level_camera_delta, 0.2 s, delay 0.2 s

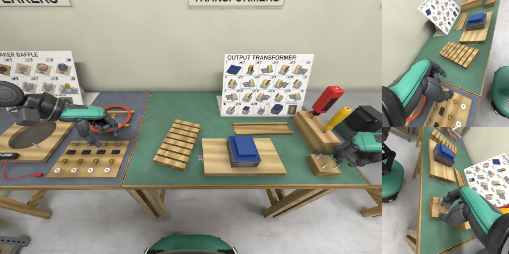R 523 427 240, 0 100 0, -87 0 49, 19, tips 15 30 125, 24 64 125, 6 64 125, -10 40 66, -22 39 60. L -265 351 280, 12 99 -12, -70 -1 -71, 26, tips 15 -18 125, 15 -75 126, 6 -43 74, -10 -40 66, -22 -39 60. Base. Head 0 42. Camera 516, 0 73 68, 100 0 0

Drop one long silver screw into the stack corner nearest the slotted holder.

R500518500501501500499t500500500i500500499m500500500r500500499l500500500 L500500500500500500499t500500500i500500500m500500500l500500500 B500500500
